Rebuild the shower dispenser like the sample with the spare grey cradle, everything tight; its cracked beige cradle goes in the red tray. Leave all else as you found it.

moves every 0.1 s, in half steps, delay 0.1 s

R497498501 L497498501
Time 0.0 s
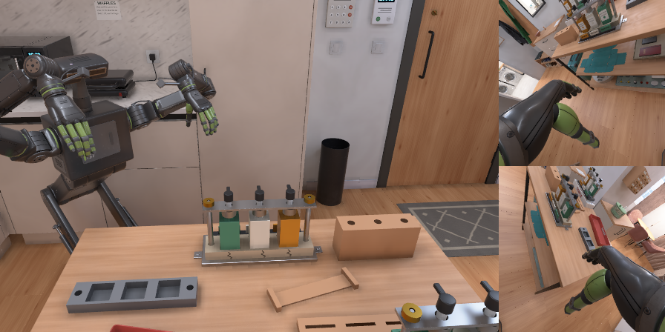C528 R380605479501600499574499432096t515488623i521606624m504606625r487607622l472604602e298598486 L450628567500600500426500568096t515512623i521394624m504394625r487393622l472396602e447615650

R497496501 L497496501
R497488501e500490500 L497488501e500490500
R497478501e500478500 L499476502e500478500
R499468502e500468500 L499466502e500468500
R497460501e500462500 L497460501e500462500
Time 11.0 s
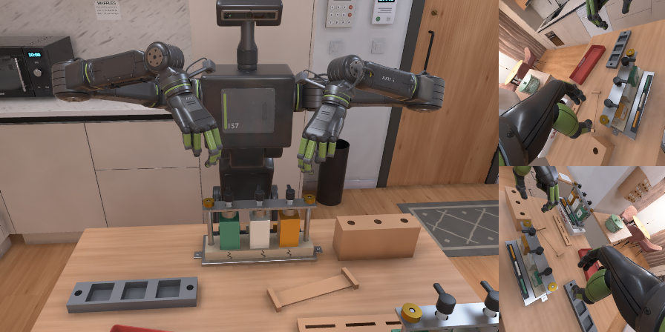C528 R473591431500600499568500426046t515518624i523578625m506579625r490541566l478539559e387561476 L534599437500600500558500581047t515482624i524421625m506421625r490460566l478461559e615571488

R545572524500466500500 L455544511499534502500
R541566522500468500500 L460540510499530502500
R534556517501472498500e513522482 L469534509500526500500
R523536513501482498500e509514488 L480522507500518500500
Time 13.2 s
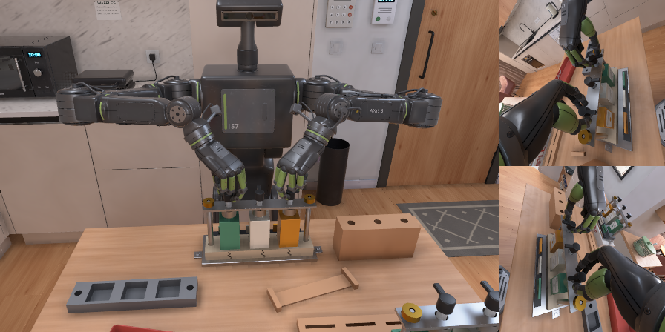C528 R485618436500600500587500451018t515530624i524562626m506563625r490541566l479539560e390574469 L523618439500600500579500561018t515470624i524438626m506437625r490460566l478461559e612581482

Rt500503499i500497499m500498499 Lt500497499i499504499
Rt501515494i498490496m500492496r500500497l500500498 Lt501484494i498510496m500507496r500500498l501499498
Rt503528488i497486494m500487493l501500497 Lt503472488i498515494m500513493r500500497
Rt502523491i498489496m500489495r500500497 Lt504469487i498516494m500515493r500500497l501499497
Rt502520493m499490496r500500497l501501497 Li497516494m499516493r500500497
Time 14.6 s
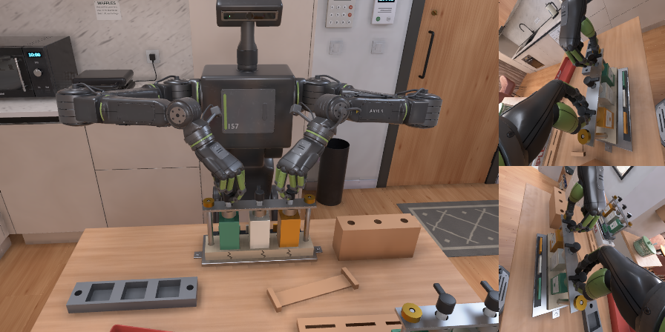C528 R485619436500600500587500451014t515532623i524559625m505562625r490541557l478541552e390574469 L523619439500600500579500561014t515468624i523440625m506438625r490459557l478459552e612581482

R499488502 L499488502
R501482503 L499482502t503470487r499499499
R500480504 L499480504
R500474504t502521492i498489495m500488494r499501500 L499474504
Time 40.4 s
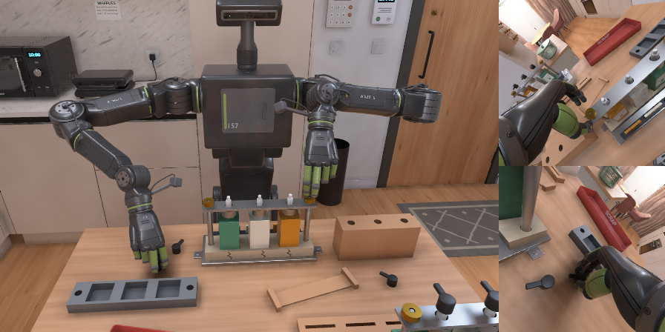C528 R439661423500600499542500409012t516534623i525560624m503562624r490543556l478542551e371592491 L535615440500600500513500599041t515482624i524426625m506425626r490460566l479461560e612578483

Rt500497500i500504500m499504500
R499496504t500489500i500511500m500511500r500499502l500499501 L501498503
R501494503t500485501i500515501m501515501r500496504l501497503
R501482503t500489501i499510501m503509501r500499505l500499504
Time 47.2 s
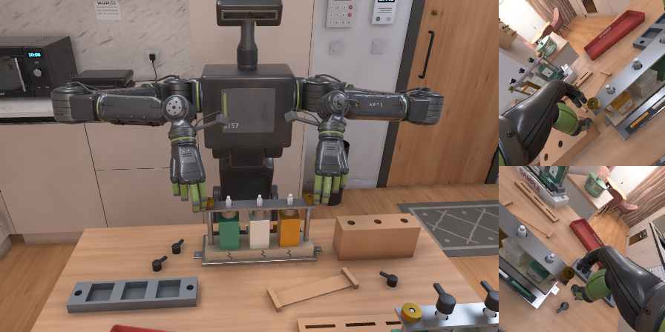C528 R465621433500600500526500404031t516523624i524569625m507570625r490540566l479539559e384575474 L543621439500600500513500599030t515476624i524430625m506431625r490460566l478461560e617582490

R554498533t499500500 L435500490i500500501m500499500
R573500517 L432498517
R558500494i500493499 L455496538t509493500i500499500
R524498471 L493496547t505493499
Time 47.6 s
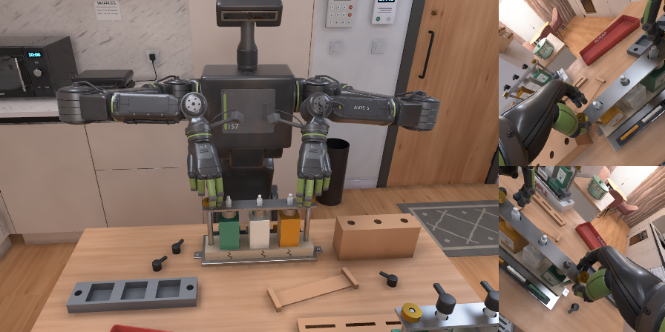C528 R477621437500600500527500404031t515524624i524570625m507570625r490540566l479539559e393572466 L530622439500600500513500599031t514477625i524431626m506431625r490460566l478461560e608581478

R478496462 L536496535t501498499e537494542
R444498468i500501500 L565498514t499500500
R432498489i500501500 L569500488
R436498510t491507499 L553502469i498507499m499511498
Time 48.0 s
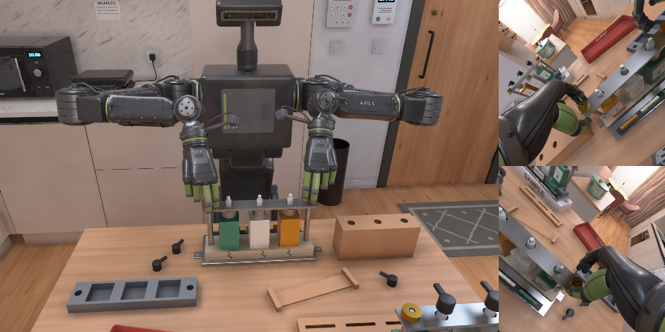C528 R471621431500600501527500404039t523515625i523569625m507570625r490540566l479539559e390574469 L538621443500600499513501599037t515475624i526421626m506426626r490460566l478461560e614581486

R478498534t494508499 L506500462i498510498m500503499
R521498547t498502500 L463498469i499503499m501500500
R555498534t499500500 L437498491i500500501m500499500
R571500517t501499500 L433498517i500499501
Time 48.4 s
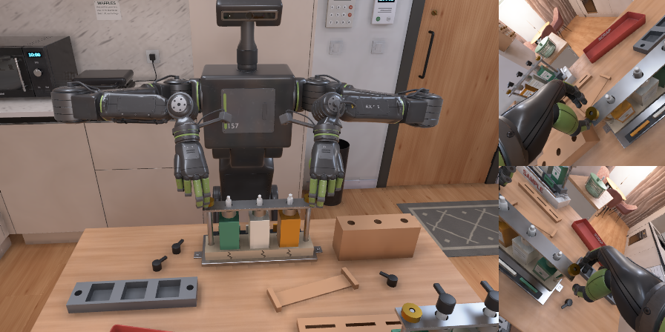C528 R469621437500600499526499403033t514525624i523575626m507569625r490540566l479539559e384575474 L537621436500600500513500599032t510479625i523432625m507431625r490460566l478461560e614582485

R556500494i501492499m500499500 L455498538t509493500
R524498471i500498500e524494481 L491496546t506492499
R478496462 L536496535t502498500
R444496468 L565498514t500501500
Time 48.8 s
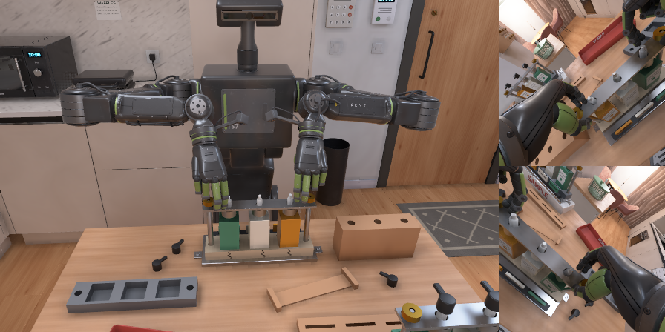C528 R476621432500600500527500404032t518523625i524569625m507569625r490540566l479539559e393573467 L532621443500600499513501599032t516475624i523431626m507424626r490460566l478461560e611581482

R432498489 L571500489t499501500
R436498510t491508499 L553502469m499510498
R478498534t495508499 L508500462i498510498m500503500e496494494
R521498547t499502500 L463498469i500503499m500500501
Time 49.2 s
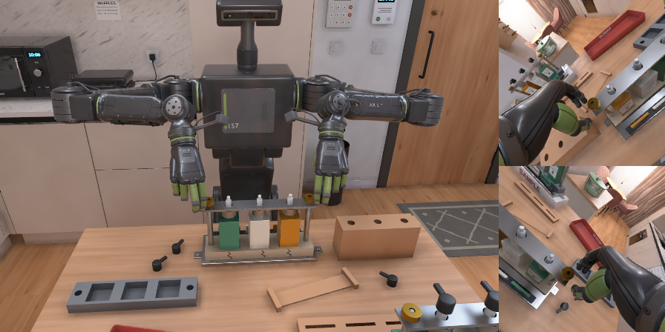C528 R465621433500600500526500404031t516523624i523569625m507569625r490540566l479539559e384575474 L543621439500600500513500599030t515476624i524430626m506431625r490460566l478461560e617583490

R555498536 L437498491i501500500m500499500
R573500517 L432500517i500499500
R557500492i501492499 L453498538t508494500
R524498471i500498500 L493496547t506492500
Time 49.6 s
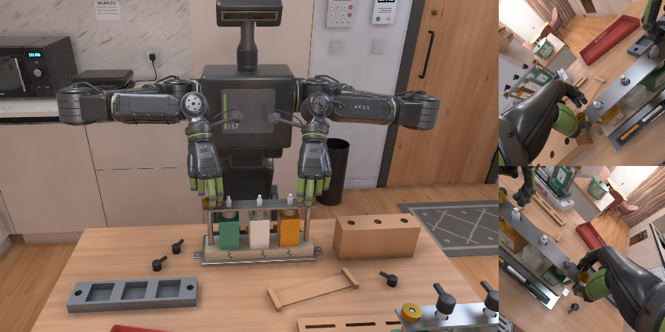C528 R478621437500600500527500404031t515524624i524569626m507570625r490540566l479539559e393573466 L530622439500600500513500599031t514477624i524431625m506431625r490460566l478461560e608581478

R478496462 L536496535t501498500
R444498468i500501500e457506535 L565496514
R431498491 L569500488t499501500
R436498510t489508499 L553502469m499511498
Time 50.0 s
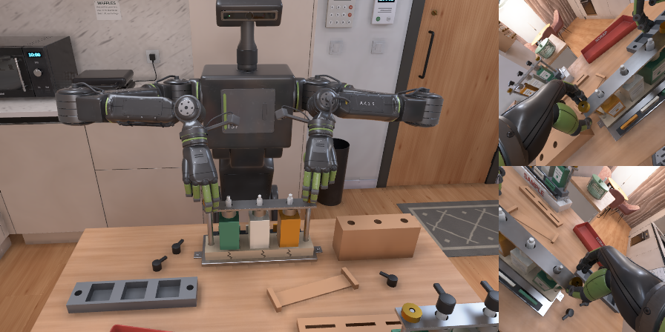C528 R469621431500600500526500404036t519518625i524569626m507570625r490540566l479539559e387574472 L540621442500600499513501599035t515475624i525423626m506429625r490460566l478461560e616582488

R478498534t494508499 L508502462i498510499m500503500
R521498547t499502500 L465498467i500503500m501500500
R554498533 L437498491i500500501m500499500
R568500518t501499500 L434498515i500499500m500499500e454486446
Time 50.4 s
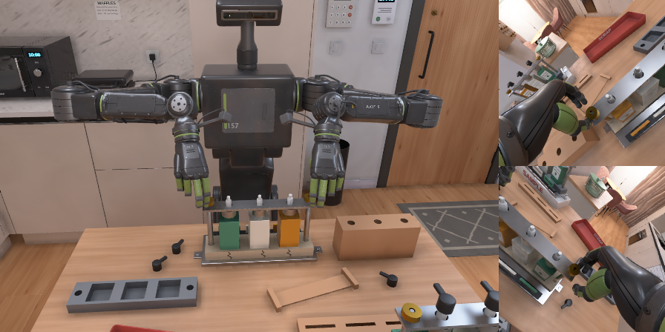C528 R469621437500600499526499403032t514525624i523575626m507569625r490540566l479539559e384574474 L538621436500600500513500599032t511479625i523432625m506431625r490460566l478461560e614582486

R531502497i500493499e528494477 L475498525t508494500i500499500
R484500481m500496499 L526498523t506491499
R472496483i500499500m500497500 L530498516t501497500
Rm500499500 L512500507t500499500
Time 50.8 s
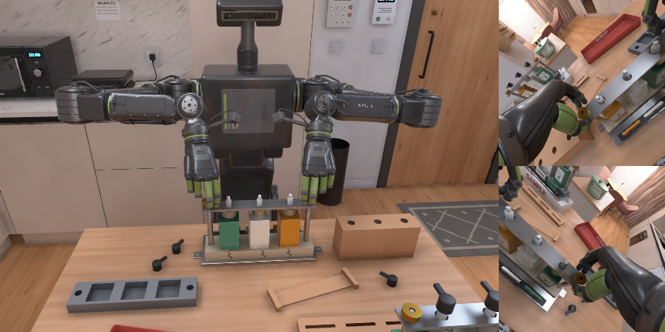C528 R472621435500600500527500404030t515524624i524569625m506569625r490540566l479539559e388573470 L536622440500600500513500599029t516475624i523431625m506431625r490460566l478461560e613581484

Lt499501500
R501500498m500501500
hold
hold
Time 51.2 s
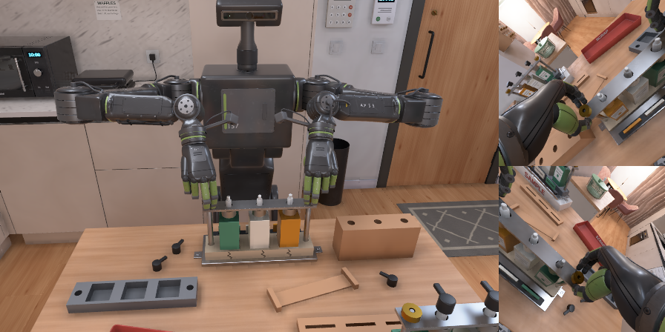C528 R472621434500600500527500404030t515524624i524569625m507569625r490540566l479539559e388574470 L536622439500600500513500599030t515476624i523430625m506431625r490460566l478461560e613581484

R470496495 L530496501
R448494491 L552494494
R473496515 L517496483
R519498539 L468498477
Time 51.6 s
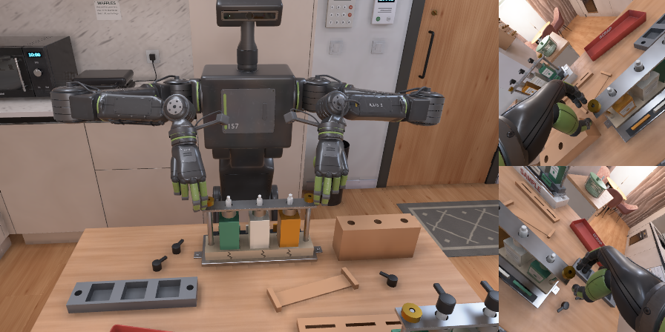C528 R466621435500600500527500404030t515524624i524569625m507569625r490540566l479539559e383575475 L542621438500600500513500599030t515476624i523430625m506431625r490460566l478461560e616582489

R554498532 L436498493
R573500515 L430498516
R559500493i500492499 L453498538t508494500
R526498471i500498500m500496499 L493496547t505493500
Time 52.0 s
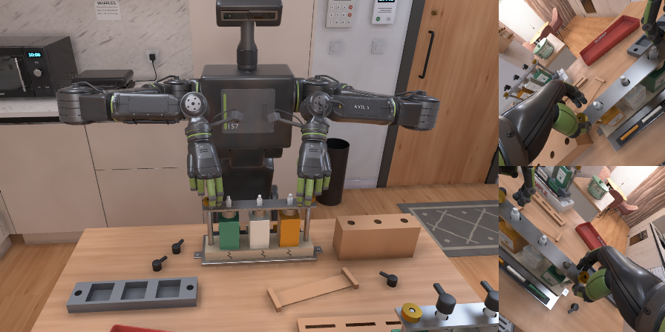C528 R477621436500600500527500404031t515524624i524569626m506570626r490540566l479539559e393573466 L530621439500600500513500599032t514477624i523430625m506431625r490460566l478461560e608581478

R480496462 L535496537t501498500
R444496468i500501500 L565498514
R429498490e443508549 L571500489
R436498512t491508499e446504550 L553502469i498507499m499511498
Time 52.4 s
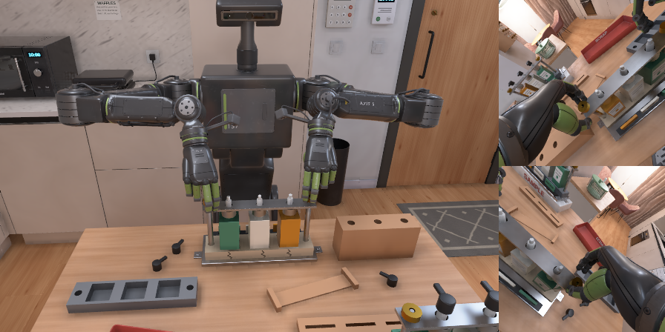C528 R469621431500600500526500404036t519518625i524569626m506569625r490540566l479539559e386574472 L540621442500600499513501599035t515475624i525422626m506429626r490460566l478461560e616582489

R478498534t494508499 L506500462i498510498m500503499
R519500546t498502500 L464500467i500503500e470490456
R554498533t499500500 L437498491i501500500m500499500e455488440
R573498517 L431496518i500499501e451490443
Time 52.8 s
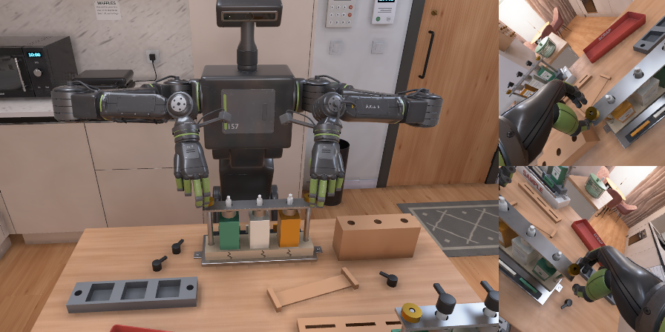C528 R471621437500600499526499404033t514525624i523576626m506570625r490540566l479539559e387573471 L536621436501600501513499599035t508482624i524431625m506432625r490460566l478461560e612581482

R559498493i500492499 L453496538t508494500i500499500
R526500471i500498500 L493498547t505493499
R478496462 L536494535t501498500
R444498468 L565498514
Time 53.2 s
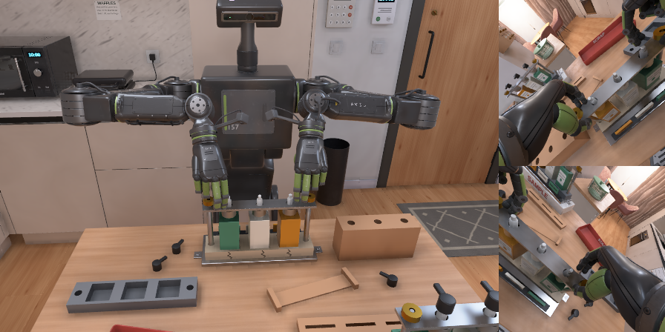C528 R476621432500600500527500404031t518523625i524569626m506569625r490540566l479539559e393573467 L532621443500600499513501599033t516475624i524431625m508424627r490460566l478461560e611580482

R429498490 L569500488
R434498511t491507499 L553502469i498507499m499510498
R478498534t494508499e476496523 L506500462i498510499
R521498545t499502500e512486490 L464500467i499503500m500501500
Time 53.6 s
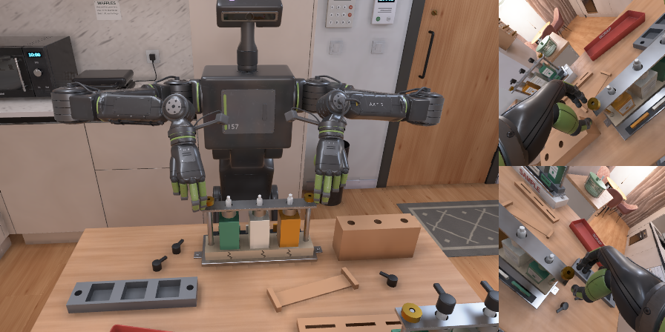C528 R466621435500600500527500404030t515524624i524569626m506569625r490540566l479539559e383575475 L542621438500600500513500599029t515475625i524431625m506432625r490460566l478461560e616582489

R554500532e546484460 L437500491i499500500m500499500
R571502517 L431500518t501500500i500499500
R556498494i500493499 L453496538t509493500
R524498471i500498499 L491496546t506492499
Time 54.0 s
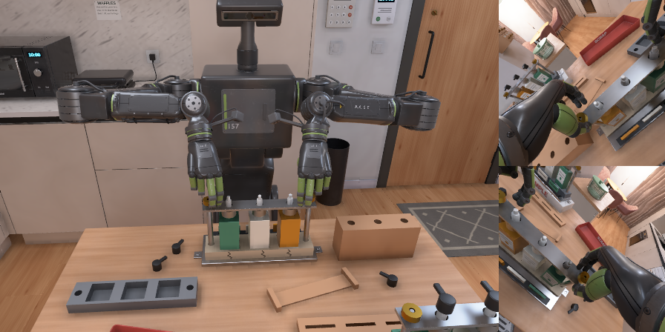C528 R478621437500600500527500404030t515524625i524569626m506570625r490540566l479539559e393572466 L530621439500600500513500599031t515477625i523431625m506431625r490460566l478461560e608581478

R478498462 L535496537t501498499
R443498470i500501500 L565496514t499500500
R431498491 L571500489
R436498510t491507499 L555502470m499511498e529502541
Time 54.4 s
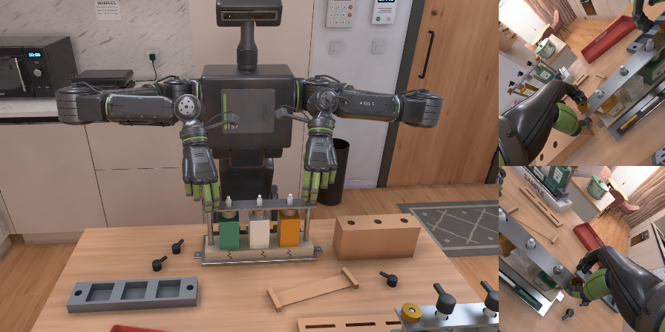C528 R471621431500600501527500404039t524515626i524569625m506569625r490540566l479539559e390573469 L538621443500600499513501599037t515475624i526421626m507426626r490460566l478461560e614582485

R476498534t494508498 L506500462i498510498m500503499
R519498546t498502500 L464498467i500503500
R554498533t499500500 L437498491i500501500m500499500
R573500517e566480446 L432498517i500499501
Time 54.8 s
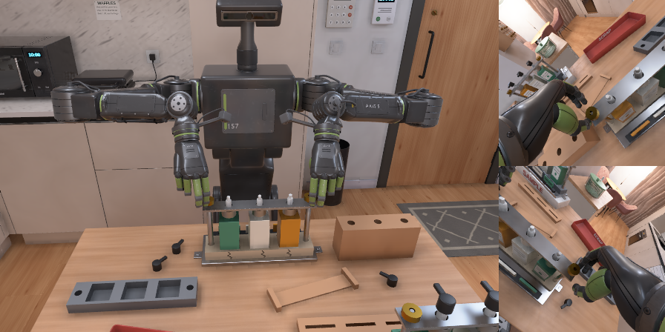C528 R468620437500600499526499403032t514525624i523575626m506569625r490540566l479539559e384574474 L537621436501600500513500599032t511479625i524432625m506432625r490460566l478461560e614582486

R559500493i501493499 L453496538t509494500i500499500
R524498471 L493496547t506492499
R478498462 L535496537t501498500
R444498468 L563498514
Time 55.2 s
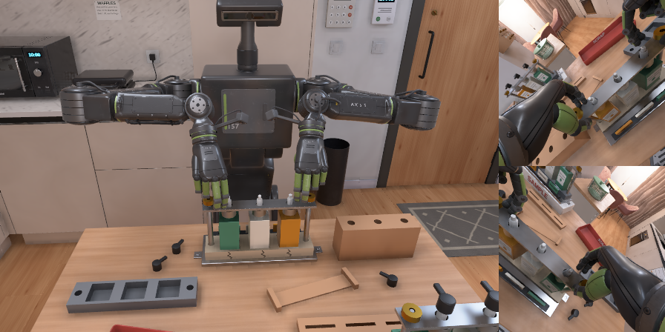C528 R476621432500600500527500404031t519523625i524569625m506569625r490540566l479539559e393573467 L533621443500600499513501599033t516475624i524431625m507424627r490460566l478461560e611581482

R431498491i499501500 L569500488t499501500
R434498511t491506499 L555502470m499511498
R476498534t494508499 L506500462i498510499m500503500
R521498545t498502500 L464498467i499503500m500500501e470490456
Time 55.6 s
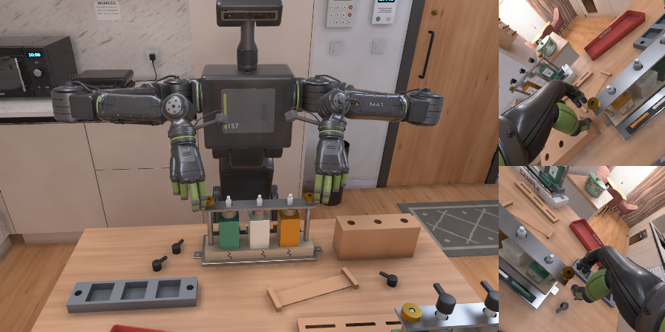C528 R466621434500600500527500404031t516524624i523570625m506569625r490540566l479539559e383575475 L542621438500600500513500599029t515476624i524430625m506432625r490460566l478461560e616583488

R555498534 L437500491m500499500
R571500517t501499500i501497500e563478447 L431498518i500499500m500499500
R554500493i500493499e554484459 L453496540t508493500
R520498469i500498500 L491496546t505493500
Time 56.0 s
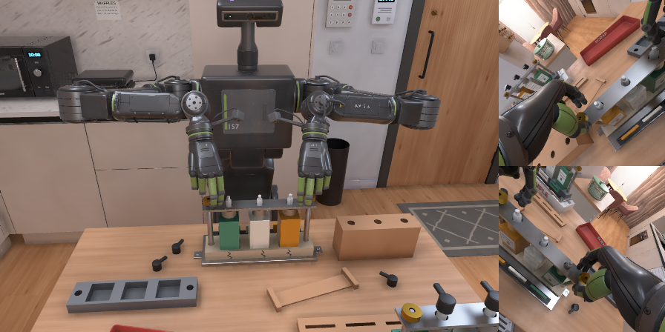C528 R478621437500600500527500404031t515524624i524570625m506570625r490540566l479539559e394571466 L530621439500600500513500599031t514477624i523431625m506431625r490460566l478461560e608580478

R476498461 L536498535t501498500
R444496468 L565496514
R431498491 L568500490
R438498510t491510499 L550502470m500509498
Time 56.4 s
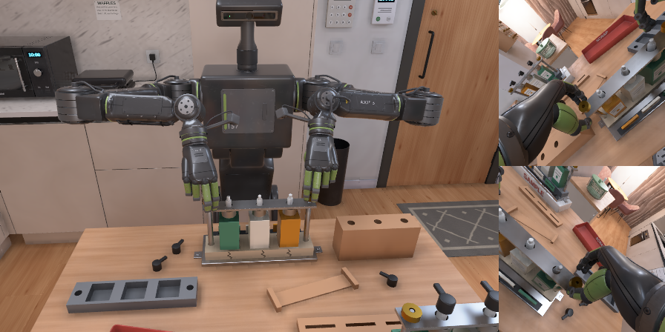C528 R471620431500600500527500404039t519515625i524569626m506569625r490540566l479539559e390573469 L539620443500600499513501599036t515475624i525422626m506427626r490460566l478461560e614581486

R478500534t497507499 L504502461i499509499m500502499
R519498546t499502500 L464500467i500502500
R555498534t501500500 L437498491
R573498517 L431498518i500499500
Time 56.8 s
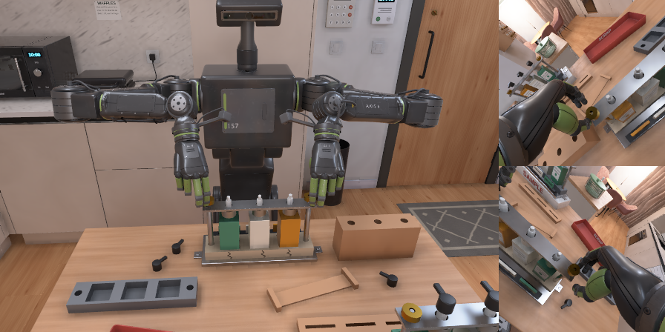C528 R469620437500600499526499404032t514525624i524575626m506569625r490540566l479539559e384574474 L538621436501600500513500599032t511478625i524432625m506431625r490460566l478461560e614582485

R554500493i500493499 L453496538t507493500
R520498469i500499500 L493496547t504494499
R478498462 L536496535t501499500
R444498468e457506535 L565498514e553502568
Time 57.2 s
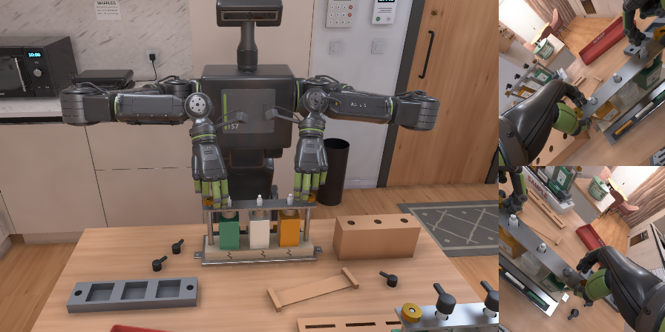C528 R477620433500600500527500404030t515524624i524569626m506569625r490540566l479539559e394573466 L531620443500600499513501599030t516475624i524431625m507429625r490460566l478461560e609581479

R431498491 L568502490t499501500
R438498510t491510499 L549504472m499509498
R480500535 L506502462i499509499m500502500
R519498546t499502500 L464498467i500502499
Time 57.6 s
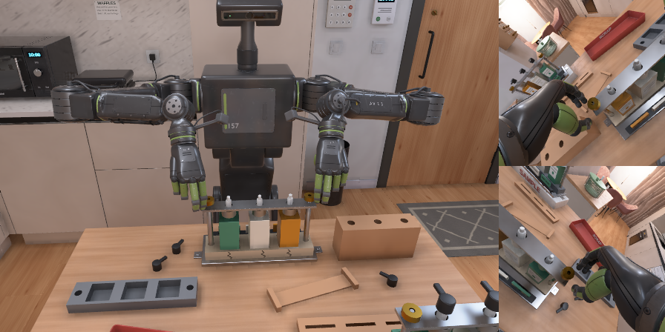C528 R466620434500600500527500404030t514524624i524569626m506569625r490540566l479539559e383574475 L542621438500600500513500599030t515476624i524431625m506432625r490460566l478461560e617582489

R554498533t501500500 L435498490
R571500517 L432498517i500499500m500499500
R556500494i500493499 L455498538t507492500
R522498470 L493498547
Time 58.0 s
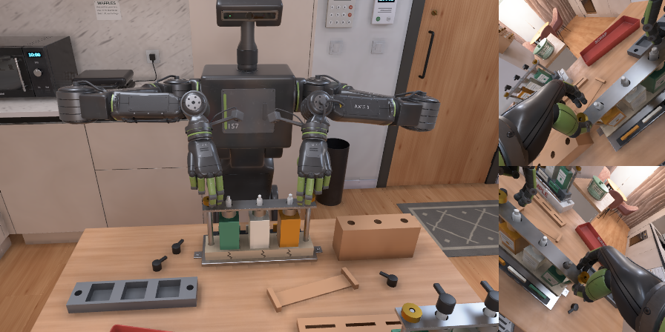C528 R478621437500600500527500404030t515524624i524570626m506570625r490540566l479539559e393572466 L530621439500600500513500599031t515477624i524431625m506431625r490460566l478461560e608581478

R478498462 L536496535t501498500e535494542
R449498470i500501500 L559496514
R460498498i500501500 L537502493t499501500m499507499
R486500520t491508499 L502506479m499509498
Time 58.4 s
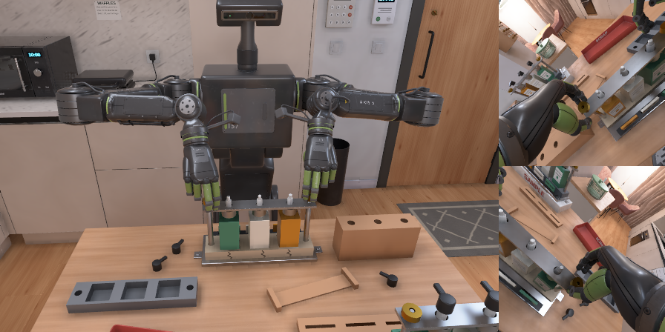C528 R471620432500600500527500404037t518517625i524569626m506569625r490540566l479539559e388574470 L537620442500600499513501599034t516475624i525424626m506428626r490460566l478461560e615581486

R503502520t495509499 L488506480i498509499
Rt498504500 Lm500501500
R500498504t500501500 Li500501500m500499500
L500496504i501499500
